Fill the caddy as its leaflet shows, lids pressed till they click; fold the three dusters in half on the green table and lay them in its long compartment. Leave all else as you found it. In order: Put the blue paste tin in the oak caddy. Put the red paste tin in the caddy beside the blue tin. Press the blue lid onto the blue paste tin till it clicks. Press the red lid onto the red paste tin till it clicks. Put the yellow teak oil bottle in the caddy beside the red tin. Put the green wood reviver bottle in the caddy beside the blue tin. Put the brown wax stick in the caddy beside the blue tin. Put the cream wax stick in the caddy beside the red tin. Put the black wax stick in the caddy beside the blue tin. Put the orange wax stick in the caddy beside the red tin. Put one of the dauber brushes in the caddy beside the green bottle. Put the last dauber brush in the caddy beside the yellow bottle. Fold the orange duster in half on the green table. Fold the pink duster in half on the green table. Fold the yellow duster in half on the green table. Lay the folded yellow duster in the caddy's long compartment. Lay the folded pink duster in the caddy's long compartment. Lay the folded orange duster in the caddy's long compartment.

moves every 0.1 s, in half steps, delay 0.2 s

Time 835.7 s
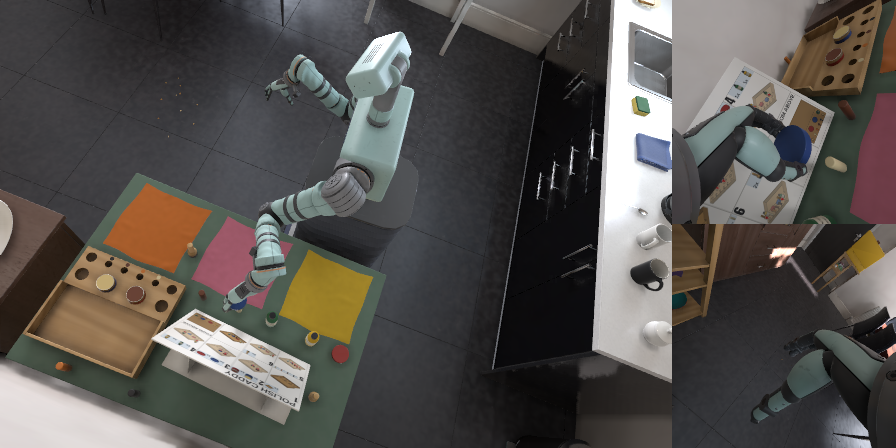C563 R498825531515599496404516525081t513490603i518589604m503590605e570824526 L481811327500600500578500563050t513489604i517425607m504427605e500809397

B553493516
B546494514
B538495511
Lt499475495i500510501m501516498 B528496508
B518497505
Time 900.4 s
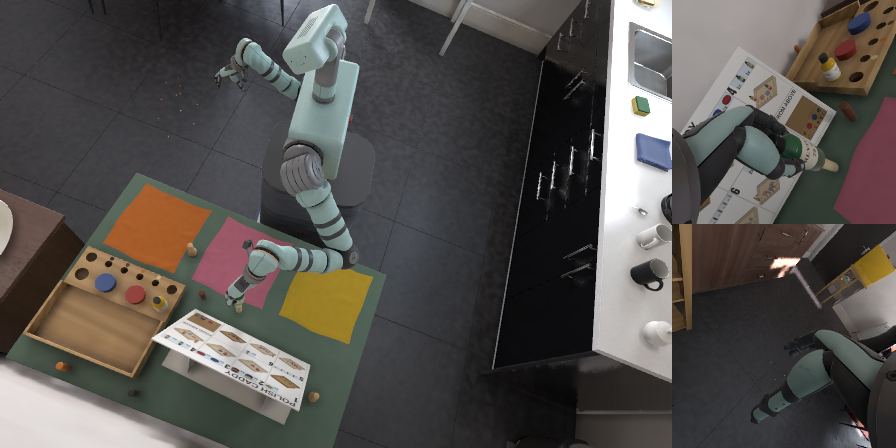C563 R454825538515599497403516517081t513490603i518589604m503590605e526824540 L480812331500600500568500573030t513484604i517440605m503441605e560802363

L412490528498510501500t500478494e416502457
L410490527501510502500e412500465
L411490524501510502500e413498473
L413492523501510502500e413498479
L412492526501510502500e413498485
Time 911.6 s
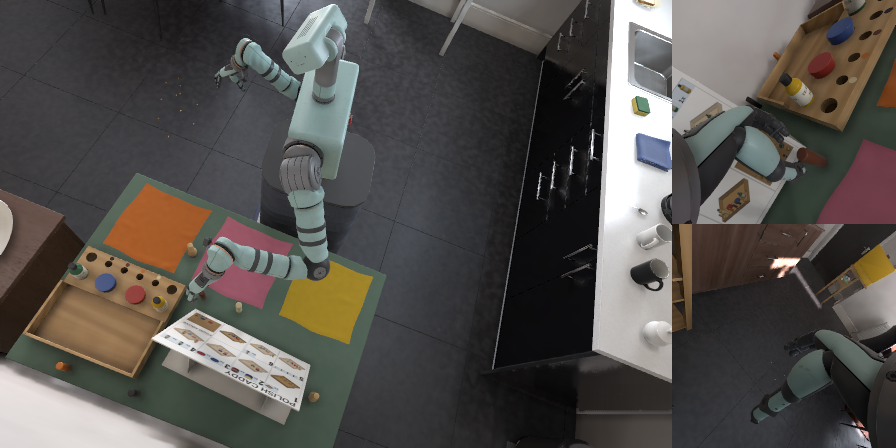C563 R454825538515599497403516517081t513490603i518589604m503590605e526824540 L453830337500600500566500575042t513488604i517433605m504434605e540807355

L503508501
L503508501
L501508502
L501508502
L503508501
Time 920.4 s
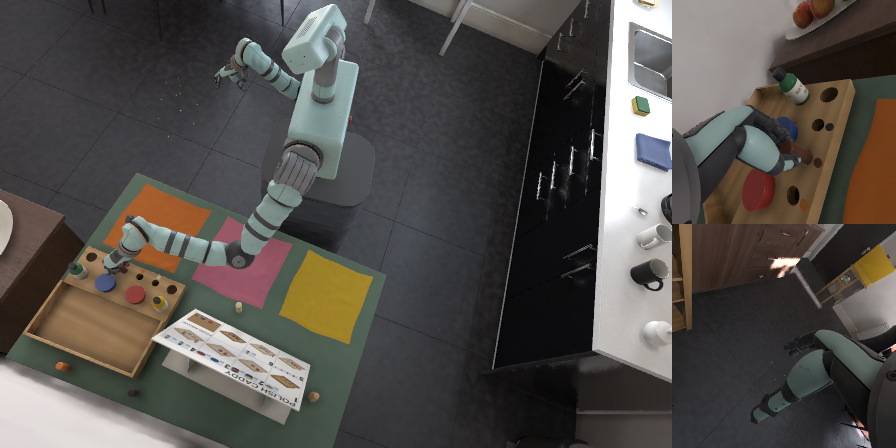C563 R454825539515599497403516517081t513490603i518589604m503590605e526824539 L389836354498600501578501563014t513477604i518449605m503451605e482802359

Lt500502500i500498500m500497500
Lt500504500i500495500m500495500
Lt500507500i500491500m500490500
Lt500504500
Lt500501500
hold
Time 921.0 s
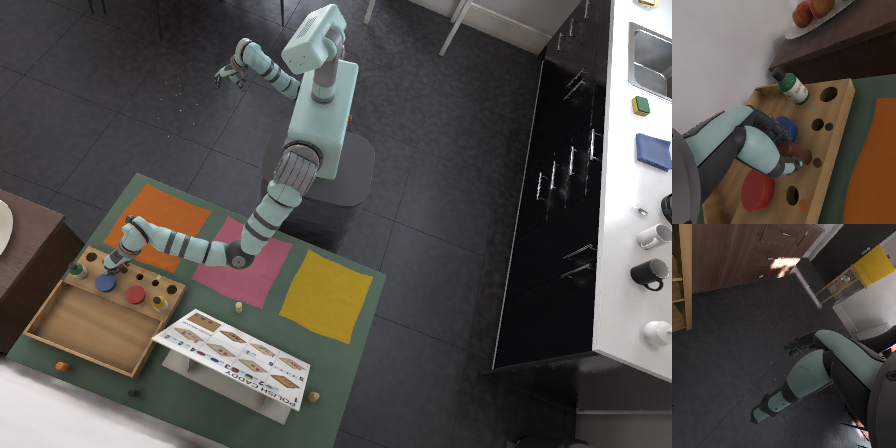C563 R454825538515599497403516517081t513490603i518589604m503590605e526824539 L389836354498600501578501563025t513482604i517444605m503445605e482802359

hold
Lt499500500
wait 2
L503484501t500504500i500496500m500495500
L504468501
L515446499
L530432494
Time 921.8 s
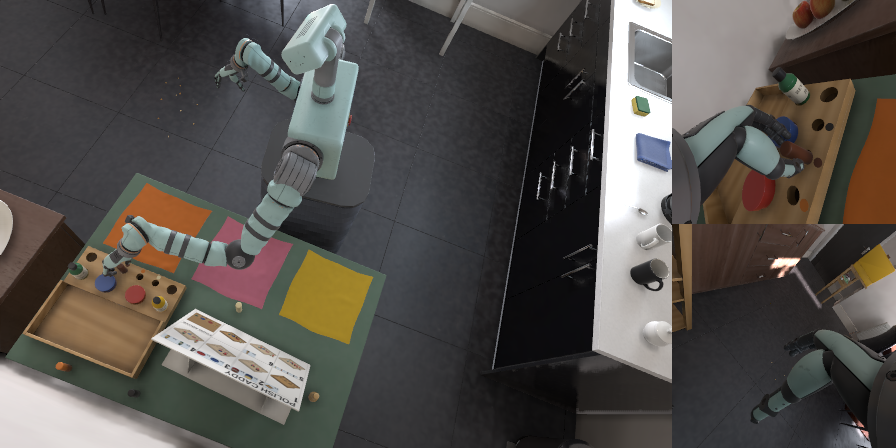C563 R454825538515599497403516517081t513490603i518589604m503590605e526824539 L389835354498600501578501563033t513484604i517438605m503438605e482802359

L553446488499496498500
L575470483499492498500e549508477
L585484482501492497500e564510476
L588488480501492497500e567512479
L588490480499492496500
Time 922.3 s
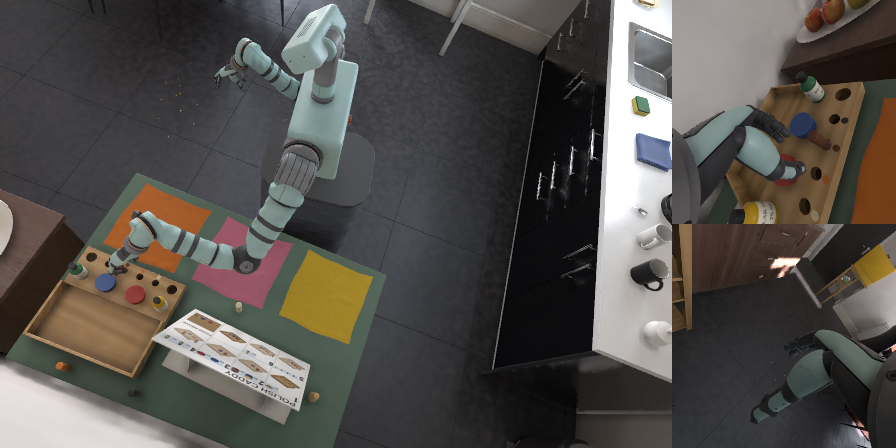C563 R454825539516599497403516517081t513490603i518589604m503590605e526824539 L400822351498600501576501565040t513487604i517435605m503434605e489802354

L588492480499492496500
L586492479499492498500
L586494479499492498500
L588496479499492498500
L587496477501492497500
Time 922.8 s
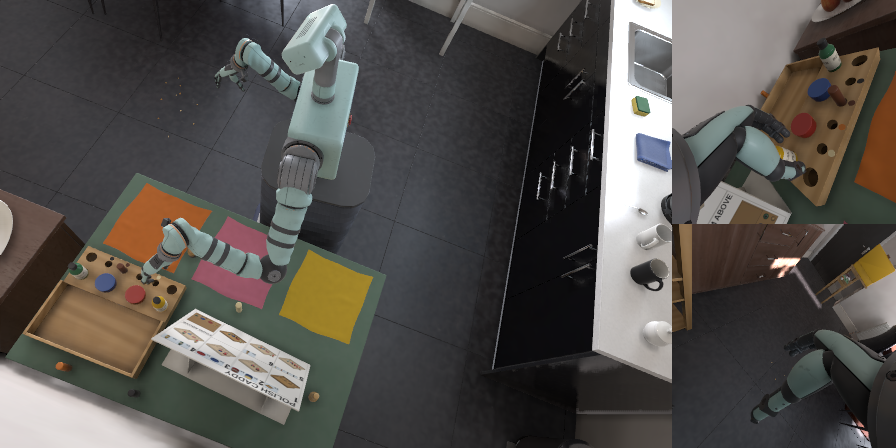C563 R454825538516599497403516517081t513490603i518589604m503590605e526824539 L424820346499600500571501570040t513487604i517435605m503434605e509805350

L589498476501490497500
L587498477499490498500
L586498475499490498500
L586500475499490498500
L586500475499490498500
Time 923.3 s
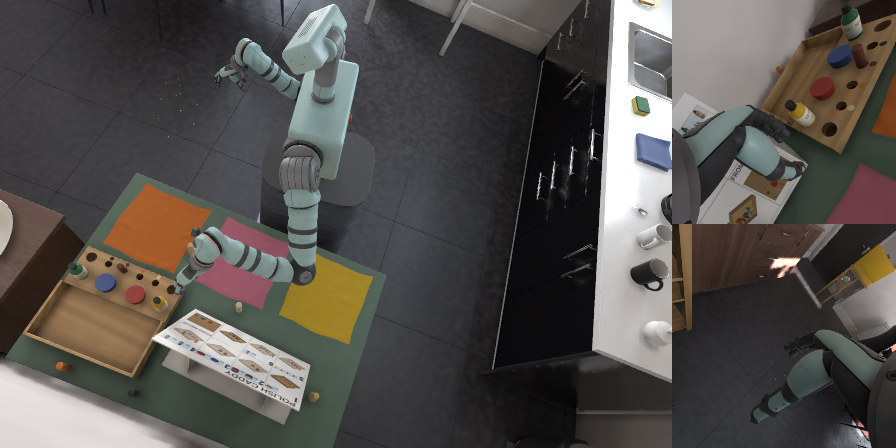C563 R454825538515599497403516517081t513490603i518589604m503590605e526824539 L447820339499600500565500576040t513487604i517435605m503434605e531805350

L586500475500492500500
L585504475500492500500
L580510475499490498500
L565524480
L546538486
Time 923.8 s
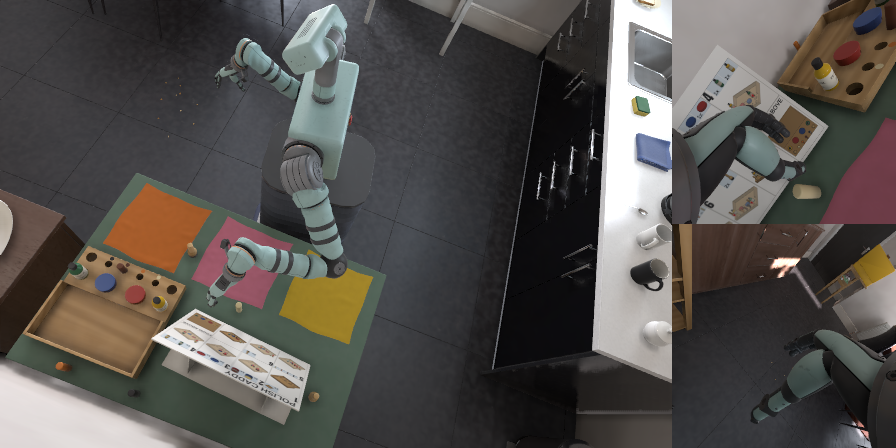C563 R454825538515599497403516517081t513490603i518589604m503590605e526824540 L471821332499600500559500581040t513487604i517435605m503434605e555801357

L527534493
L516522497
hold
L501500502
hold
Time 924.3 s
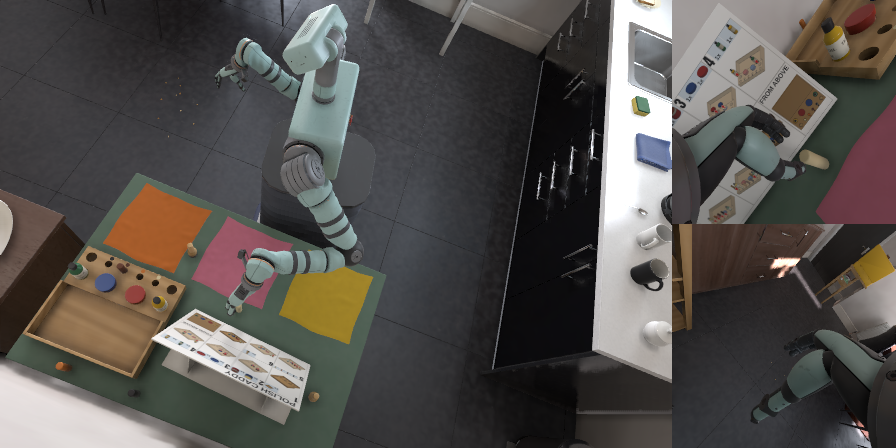C563 R454825539515599497403516517081t513490603i518589604m503590605e526824540 L482829328500600500557500582040t513487604i517435605m503434605e566800367

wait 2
L500500500
L500504500
L501506502
L501506502
L498508501
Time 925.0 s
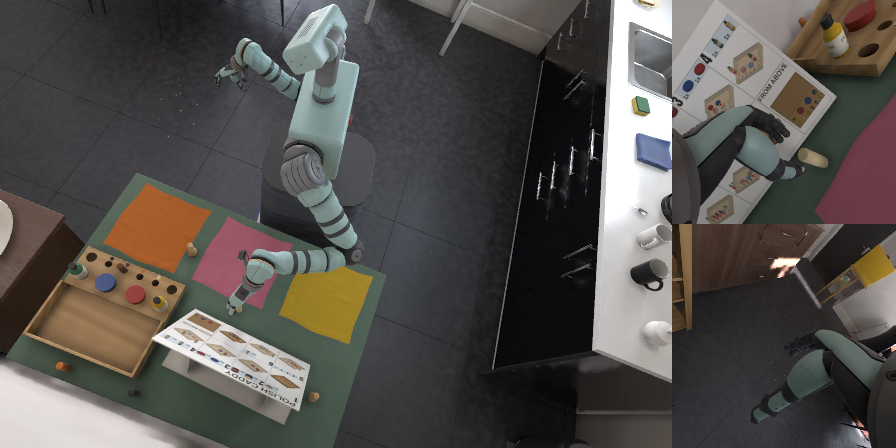C563 R454825538515599497403516517081t513490603i518589604m503590605e526824540 L482830328500600500557500582040t513487604i517435605m503434605e566800367

L498510501
L501508502
L501508502
L501508502
L500508500
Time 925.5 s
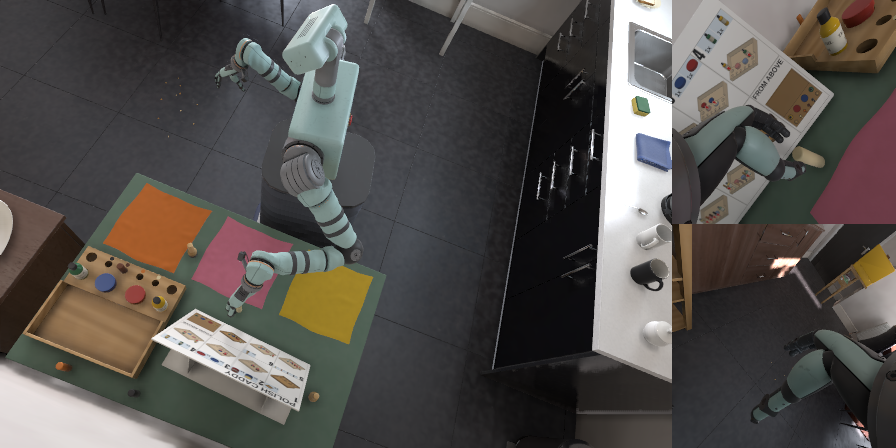C563 R454825538515599497403516517081t513490603i518589604m503590605e526824540 L482833329500600500557500582040t513487604i517435605m503434605e566802369

L500508500
L500508500
L501508502
L501508502
L500508500
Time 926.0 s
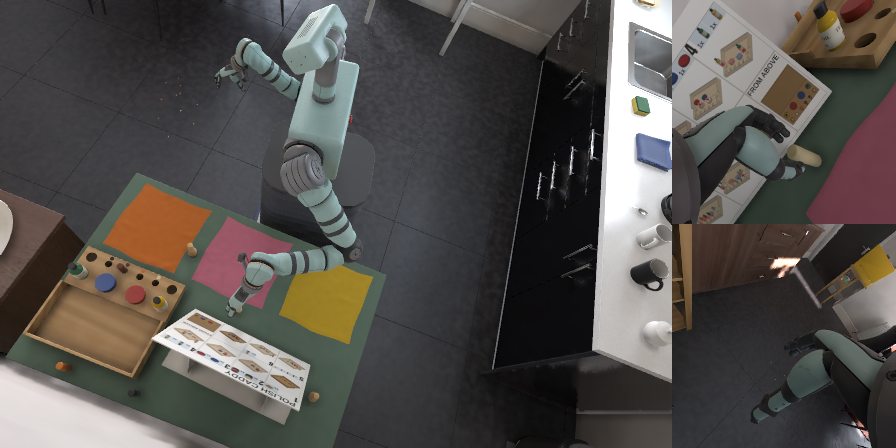C563 R454825538515599497403516517081t513490603i518589604m503590605e526824540 L482836329500600500557500582040t513487604i517435605m503434605e565803370

L500508500
L503506501
hold
L500498500
hold
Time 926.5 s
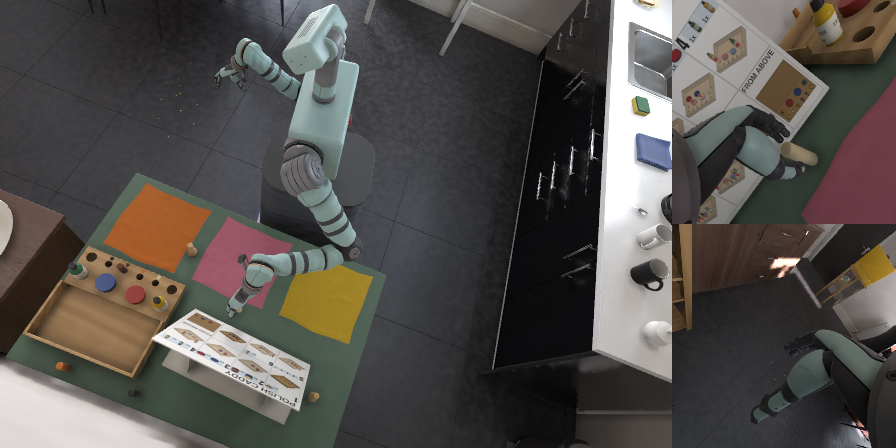C563 R454825538515599497403516517081t513490603i518589604m503590605e526824540 L482839329500600500557500582040t513487604i517435605m503434605e565803371

hold
Lt500499500i500501500
Lt500494500i500505500m500504500
Lt500495500
Lt500495500i500506500m500505500
Lt500496500i500506500m500504500
Li500506500m500504500
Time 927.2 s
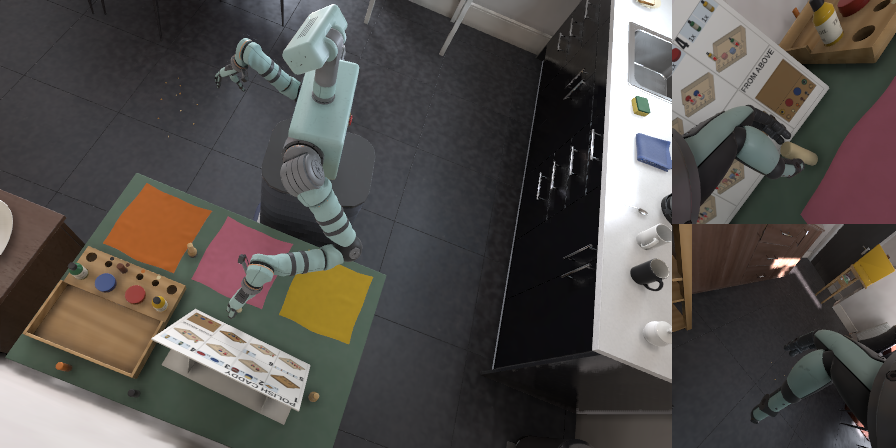C563 R454825539515599497403516517081t513490603i518589604m503590605e526824540 L482839329500600500557500582033t513483604i517438606m503437605e565803371

Lt500497500i500506500m500504500
Lt500497500i500506500m500504500
Lt500496500i500506500m500504500
Lt500496500i500506499m500504500
Lt500501500i500501499m500504500
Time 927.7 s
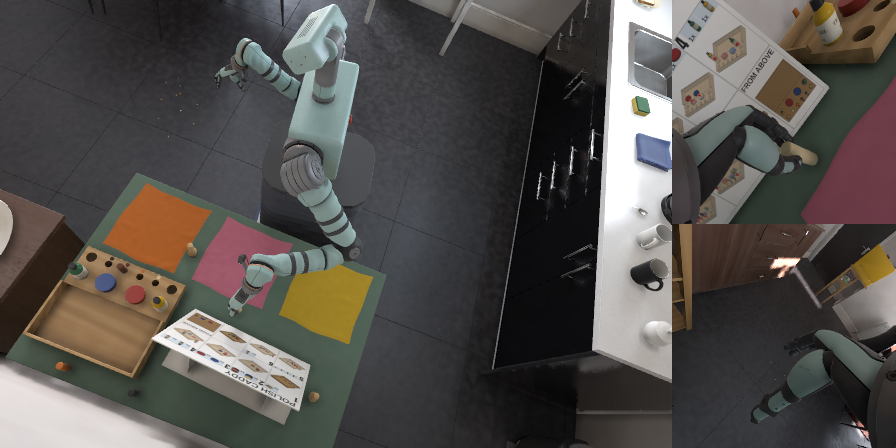C563 R454825538515599497403516517081t513490603i518589604m503590605e526824540 L482839329500600500557500582021t513479604i517447606m503443605e565803371

Lm500504500
Lm500504500
Lm500504500
Li500499500m500505500
Lm500505500
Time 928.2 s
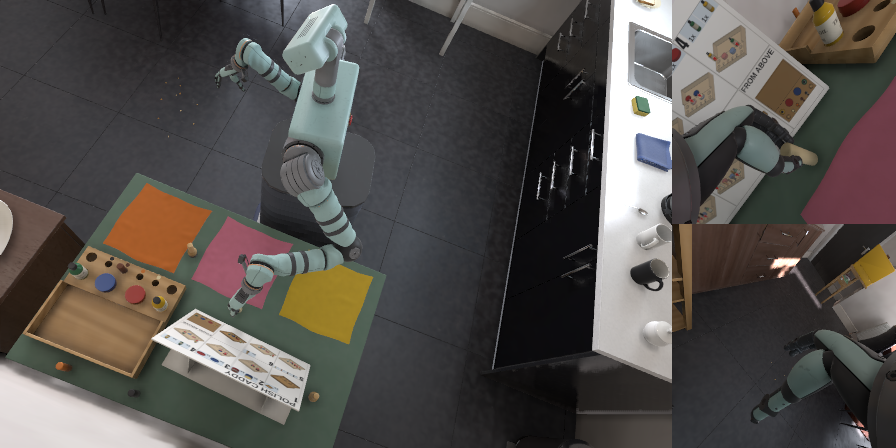C563 R454825538515599497403516517081t513490603i518589604m503590605e526824540 L482839329500600500557500582017t513479604i517449605m503449605e565803371

Lt500493499i500502500m500500499
Lt501487497i500506498m500501498
Lt501483496i500509497m500502498
Lt500489497i500506498m500504498
Lm501505498
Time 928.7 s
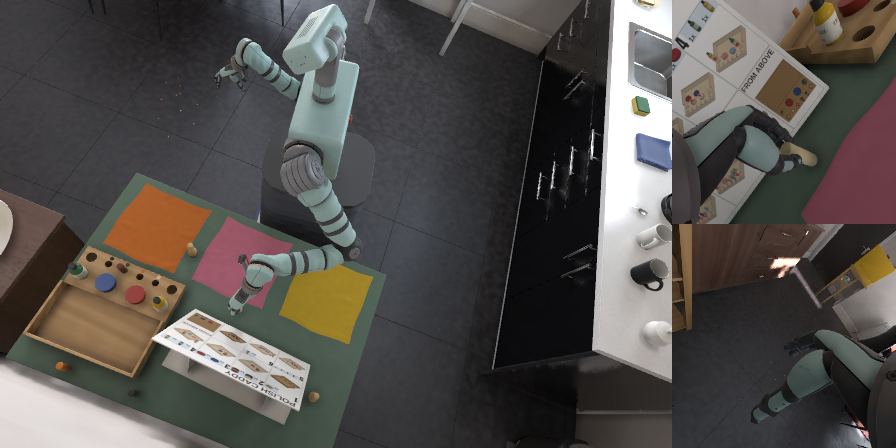C563 R454825538515599497403516517081t513490603i518589604m503590605e526824540 L482839329500600500557500582014t513476604i517450605m503450605e565803371

hold
hold
L501484502
L499466503
L492442503
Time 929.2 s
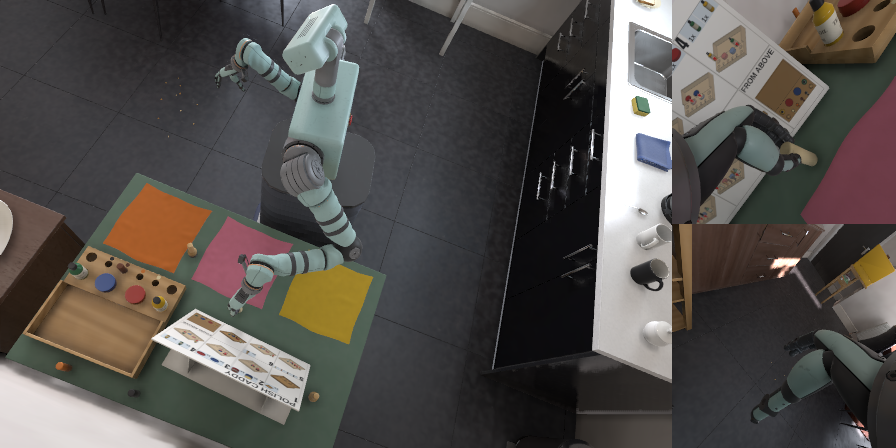C563 R454825538515599497403516517081t513490603i518589604m503590605e526824540 L482839329500600500557500582013t513476604i518450605m504450605e565803371

L481426506
L453436516500504500500t501489497i499507498
L428458525500510500500t501488497m500506498
L417474528500512500500t501486496i499509497
L413480530500510500500t501485495m500507497
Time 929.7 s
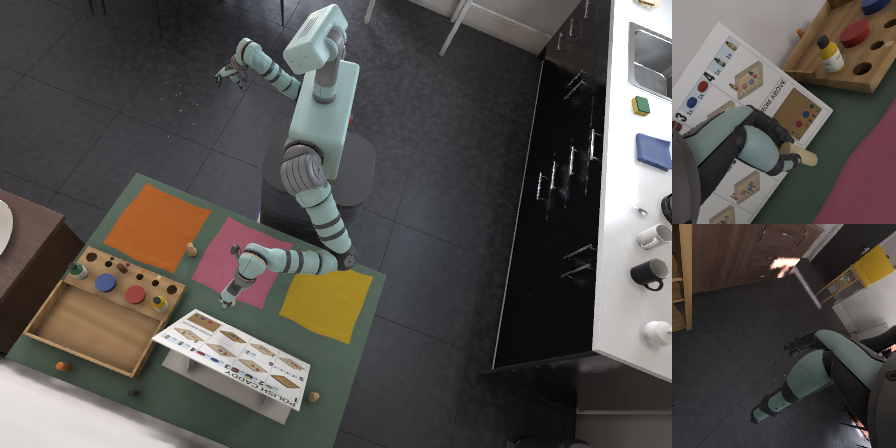C563 R454825539515599497403516517081t513490603i518589604m503590605e526824540 L474824331500600500559500581013t513476604i518450605m504450605e560802363

L413484530500510500500
L413484530498512501500
L412486528501512502500
L414488525501512502500
L413492523501512502500
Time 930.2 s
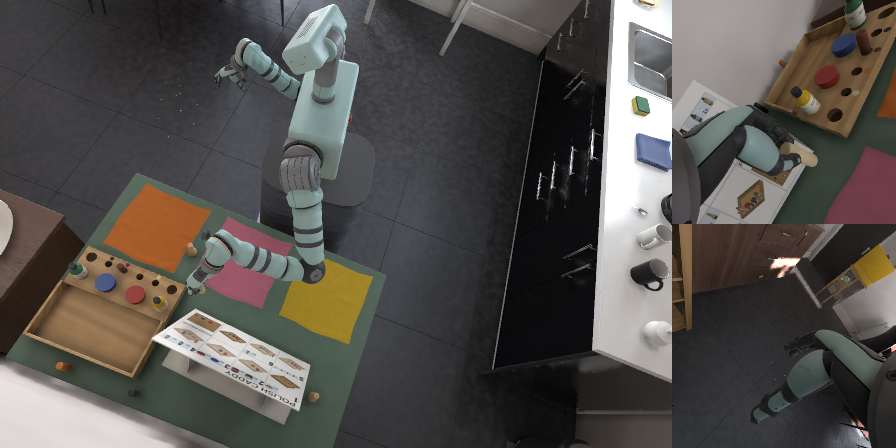C563 R454825538515599498403516517081t513490603i518589604m503590605e526824540 L452820338501600499566500575013t513476604i517451605m503450605e536805352

L412496520501512502500
L410500516503514501500
L414506515503514503500
L432522511501510504500
L451534506501506502500
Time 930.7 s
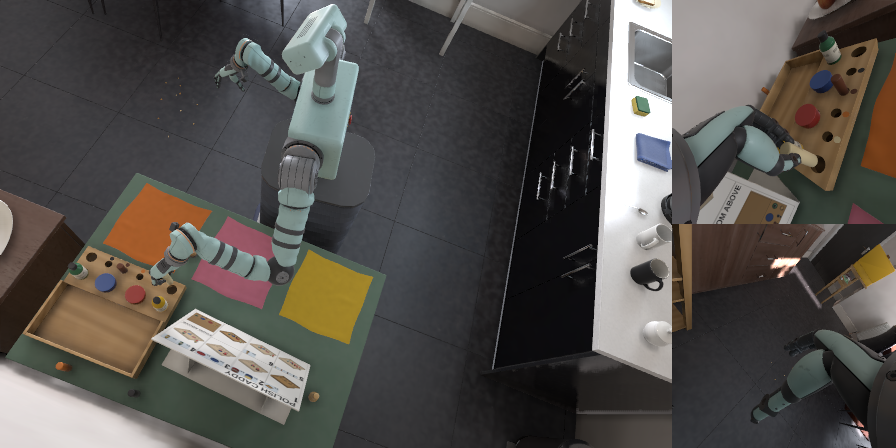C563 R454825538515599498403516517081t513490603i518589604m503590605e526824540 L427820344501600501574499567012t513476604i517451605m503450605e512805349

L472530503
L486520503
L496510501t500488497i500507497m500506497
Lt500491498i500506498m500505498
hold
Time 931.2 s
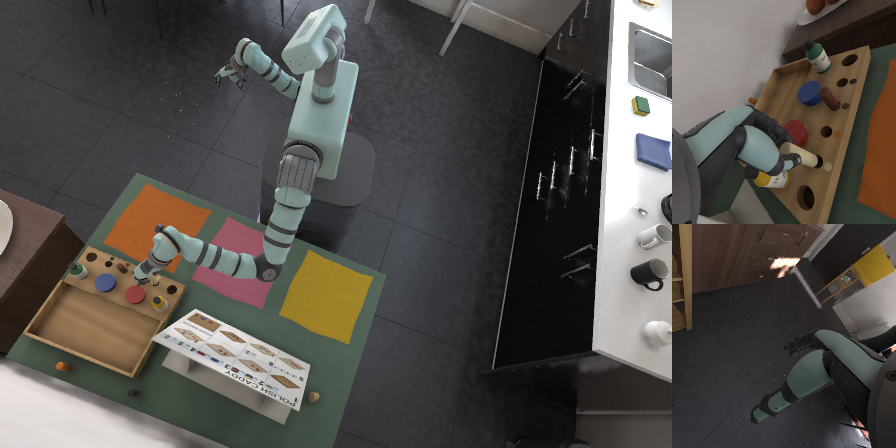C563 R454825538515599497403516517081t513490603i518589604m503590605e526824539 L414828345500600502578499563013t513476604i517451605m503450605e503805351

Lt500490497i500505498
hold
L503498501
L503500501
L503502501
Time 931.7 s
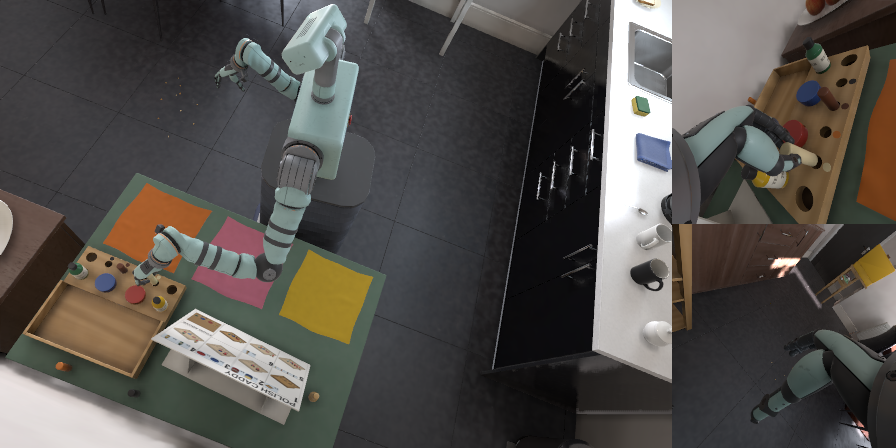C563 R454825538515599497403516517081t513490603i518589604m503590605e526824539 L414828345500600502578499563013t513476604i518451605m503451605e503805351

L503504503498500501500
L503506503
L503506501
L503506501
L503506501
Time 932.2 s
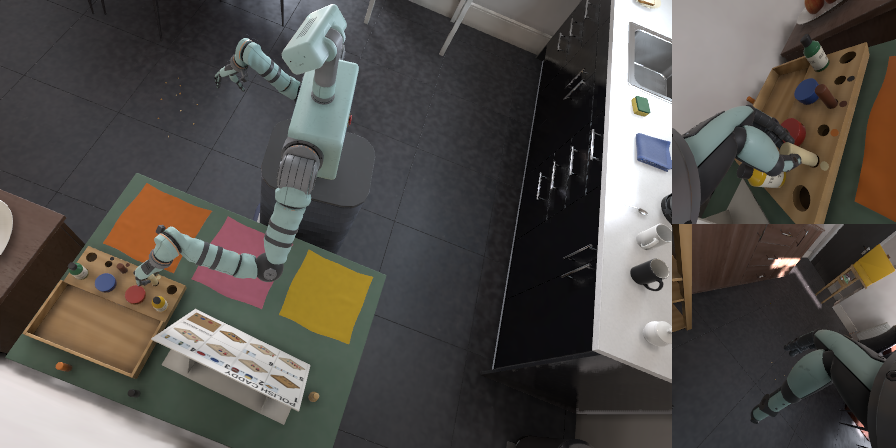C563 R454825538515599497403516517081t513490603i518589604m503590605e526824539 L414830345500600501578500563013t513476604i518451605m503451605e504806352

L503506501
L503506501
L503506501
L503506501
L501506502
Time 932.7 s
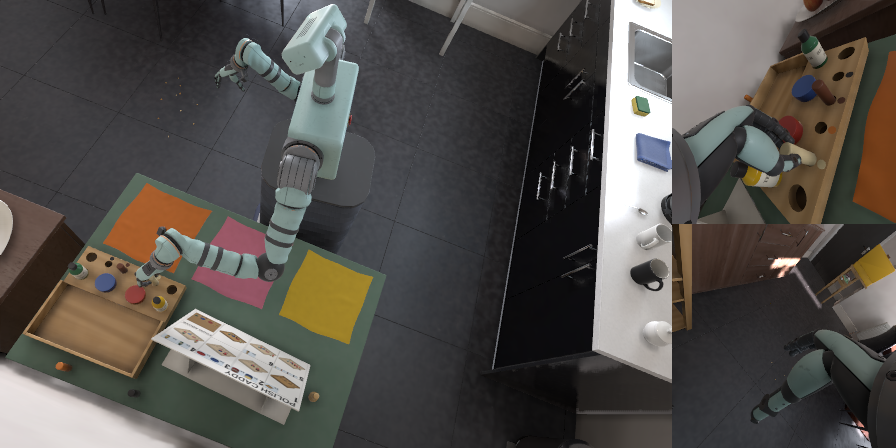C563 R454825538515599497403516517081t513490603i518589604m503590605e526824539 L414833345500600501578500563013t513476604i518451605m503451605e505807352

L501506502
L503504501
L503502501
L502502499
hold
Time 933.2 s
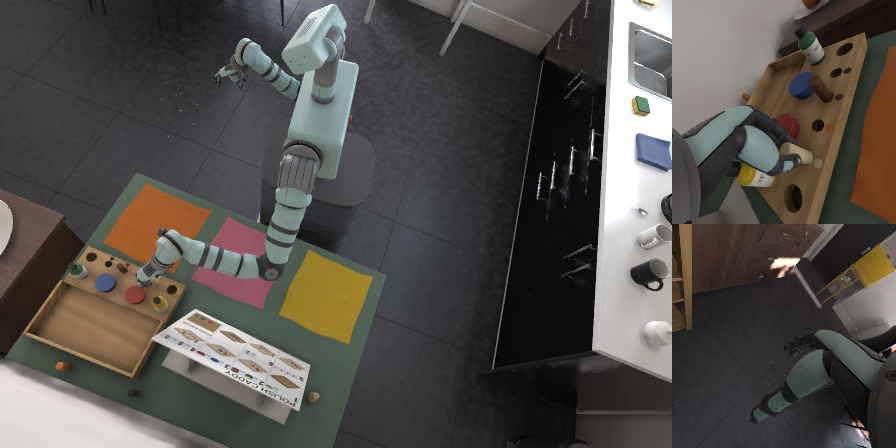C563 R454825538515599497403516517081t513490603i518589604m503590605e526824539 L414835345500600501578500563013t513476604i518451605m503451605e505807353

Lt500489497i499506498m501506497
Lt500487497i499507498
Lt501486496
Lt501485496i500508497m500506497
Lt500488497i500506498m500505498
Lt500496499i500502499m500502499
Lt500501500i499499500m500499500
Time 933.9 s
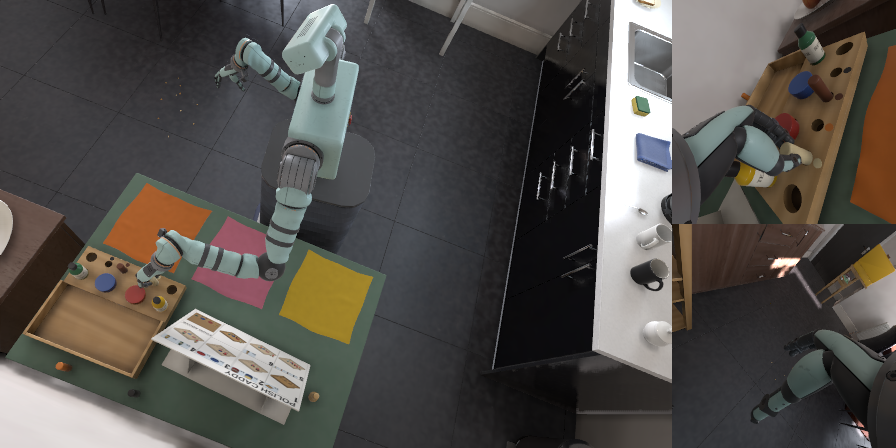C563 R454825539515599497403516517081t513490603i518589604m503590605e526824540 L414836345500600501578500563013t513476604i518451605m503451605e505807353

Lt500501500i499498500m500499500
Lt500502500i500498500m500498500
L503498501t500502500i500497500m500497500
Lt500506500i500493500m500492500
Lt500505500i500492500m500491500
Lt500502500
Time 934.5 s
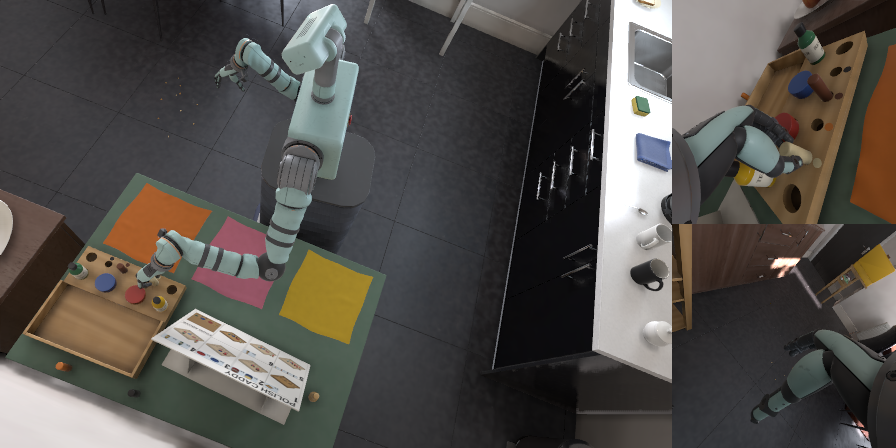C563 R454825538515599497403516517081t513490603i518589604m503590605e526824539 L414836345500600501578500563019t513479604i517447605m503448605e505807353

hold
hold
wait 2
L503486501t500502500i500497500m500498500
L503470501
L500448500t500501500
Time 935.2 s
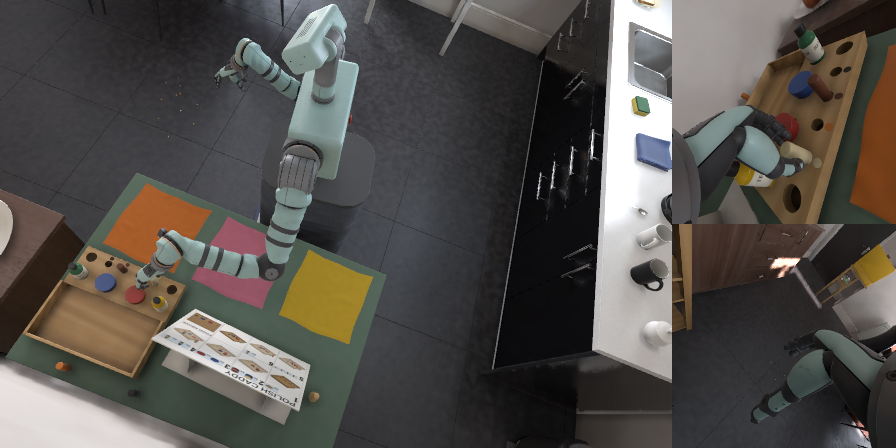C563 R454825538515599497403516517081t513490603i518589604m503590605e526824539 L414836345500600501578500563030t513482604i517440605m503439605e505807353

L497430499
L495432491501494502500
L489444487501486502500
L486458484503478501500
L485466480503474501500
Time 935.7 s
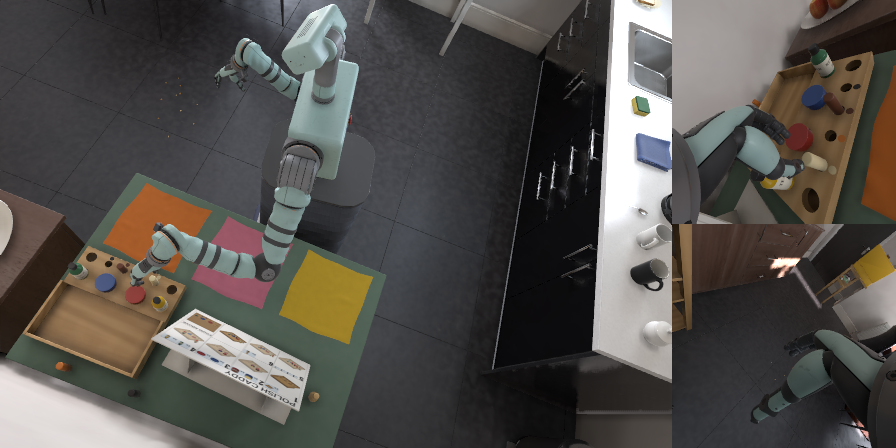C563 R454825538515599497403516517081t513490603i518589604m503590605e526824539 L413822344499600501576500564034t513484604i517437605m503438605e501805351

L481470477501474502500
L480472473501474504500
L484476472501472504500
L488482472499472504500
L490486476500474506500
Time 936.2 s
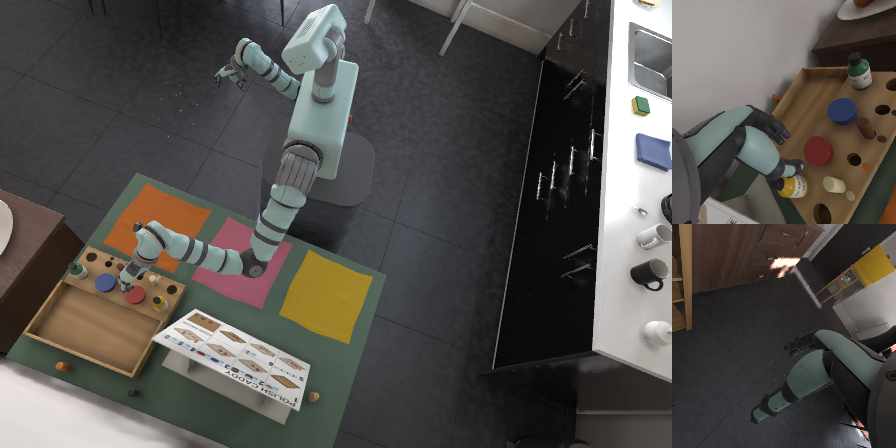C563 R454825538515599497403516517081t513490603i518589604m503590605e526824539 L408814338497600503559500580034t513484604i517437605m503438605e491802353

L493488479500474506500
L495488479500474506500
L493490479500474506500
L495492479500474506500e484492503
L497492478501474508500e485490501
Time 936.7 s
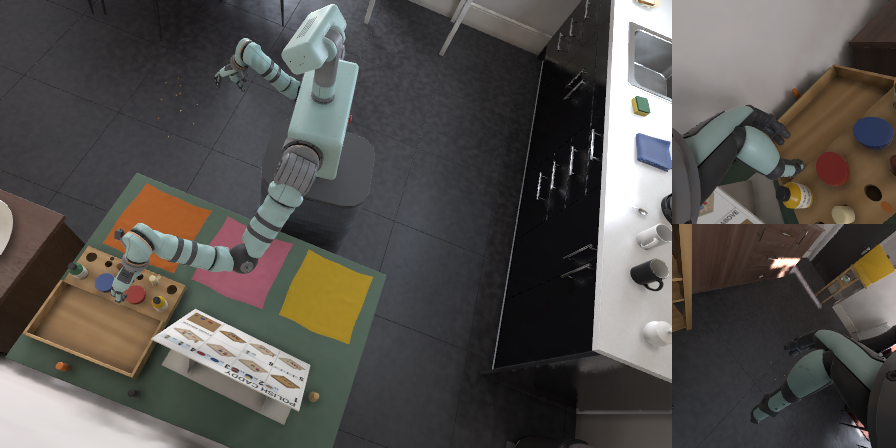C563 R454825538515599497403516517081t513490603i518589604m503590605e526824539 L405810330491600503537501593034t513484604i517437605m503437605e484801356

L497492478501474508500
L497492478500474506500
L496492476502474506500
L494492477502474506500
L495494480500476506500
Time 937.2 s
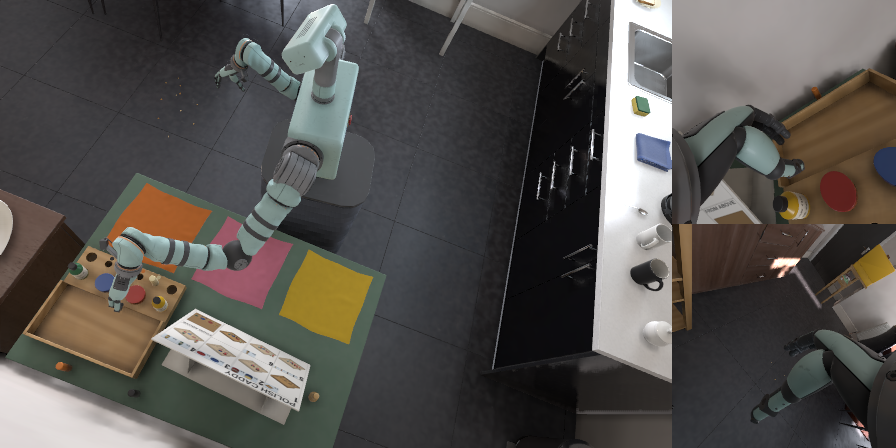C563 R454825538515599497403516517081t513490603i518589604m503590605e526824539 L403809324484599501512501599034t513484604i517437605m503437605e479799357

L499494484500480506500
L500494487499486504500
L500494494499492503500
hold
hold
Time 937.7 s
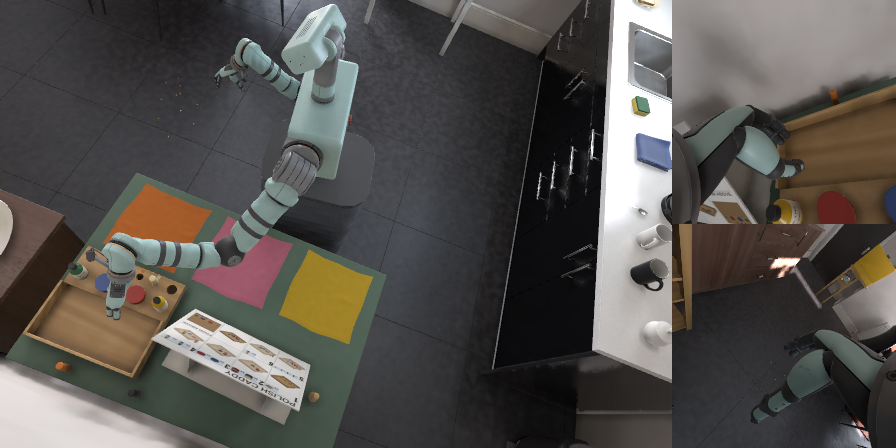C563 R454825538515599497403516517081t513490603i518589604m503590605e527824540 L401809318479598499492500600034t513484604i517437605m503437605e474796359

L503496501
hold
L504496501
hold
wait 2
L504494501
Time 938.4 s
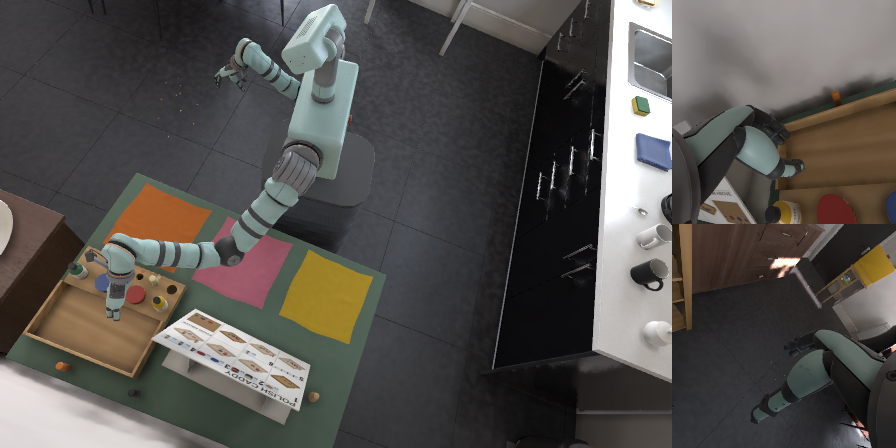C563 R454825538515599497403516517081t513490603i518589604m503590605e526824539 L401809317479598498490500600034t513484604i517437605m503437605e474796359

B501500500
L506496500 B502500500
L508498499 B502500499
L510498499 B503500499
L512496498500498500500 B504500499
L514494497 B505500498
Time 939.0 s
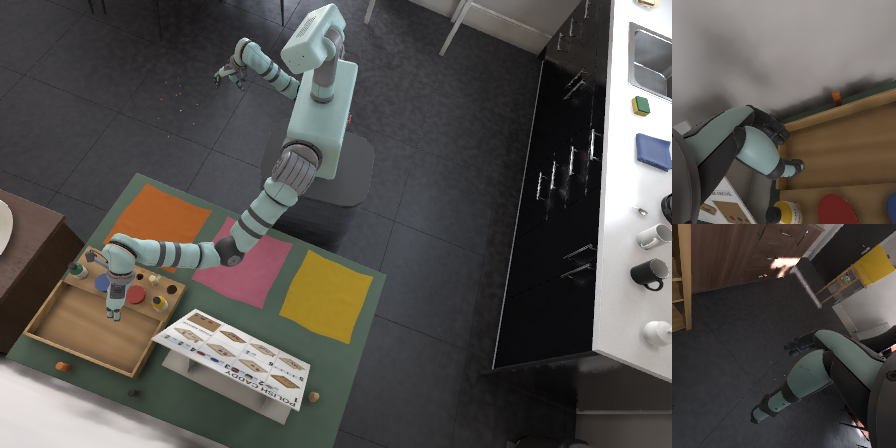C563 R453825539516599497403516517081t513490603i518589604m503590605e526824540 L401809317479598498491500600034t513484604i517437605m503437605e474797359

L516496497 B506500498
L518496496 B506500498
L521496495 B507500498
L523496494e516506492 B508500498
L523496494500498500500e516506492 B509500498
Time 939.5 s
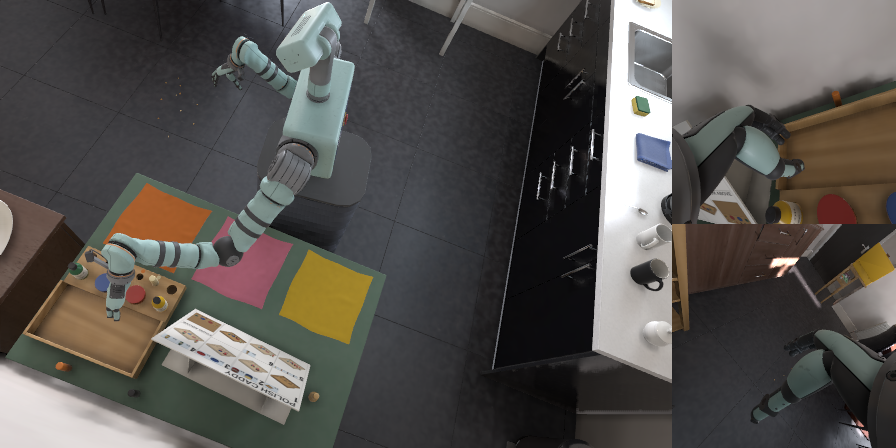C563 R451825540516599497403516518081t513490603i518589604m503590605e524824540 L401808317479598498490500600034t513484604i517437605m503437605e473798359

L525496493e515508495 B509500497
L527496493e518508496 B510500497
L531498492500498500500 B511500497
L531498492 B511499497
L533496491 B511499497
